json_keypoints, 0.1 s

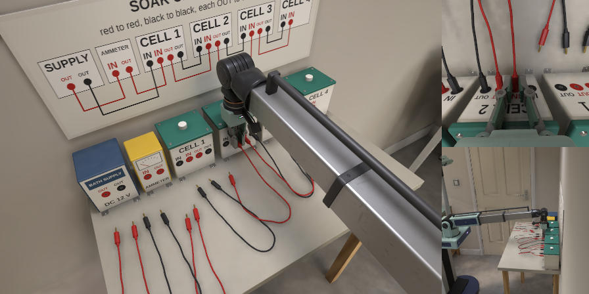R 931 29 73, -1 0 -100, 0 100 0, 11. Base. Camera 441 306 629, 64 -29 -72, -47 -88 -6
{"arm": {"points": [932.4, 28.9, 192.8, 931.0, 12.8, 72.9, 931.1, 44.2, 72.8]}, "base": [0.0, 0.0, 0.000]}

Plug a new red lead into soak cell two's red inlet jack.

{"arm": {"points": [938.8, 29.3, 191.9, 938.9, 19.1, 71.9, 938.9, 39.1, 71.9]}, "base": [0.1, 0.0, 0.000]}
